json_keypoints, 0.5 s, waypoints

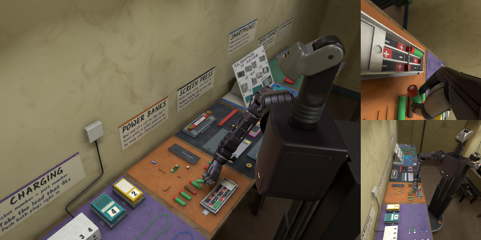R 269 -267 880, 61 -1 -79, -6 100 -6, 7, tips 13 24 104, 13 50 106, 6 38 54, -8 36 48, -18 35 44. Base. Camera 276 568 1885, 10 -78 -62, -99 -15 2
{"arm": {"points": [196.2, -266.1, 975.0, 270.3, -280.6, 880.7, 268.6, -253.4, 879.1], "thumb": [12.6, 23.9, 104.3], "index": [13.1, 49.7, 105.7], "middle": [5.9, 37.7, 53.8], "ring": [-8.3, 35.7, 48.2], "little": [-18.3, 35.0, 43.8]}, "base": [0.0, 0.0, 0.000]}

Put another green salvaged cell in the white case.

{"arm": {"points": [188.3, -261.4, 969.4, 251.3, -219.3, 875.8, 235.9, -206.7, 873.3], "thumb": [13.6, 37.9, 100.3], "index": [15.1, 35.7, 100.7], "middle": [5.8, 37.7, 53.3], "ring": [-8.4, 36.0, 47.0], "little": [-18.1, 34.9, 43.7]}}
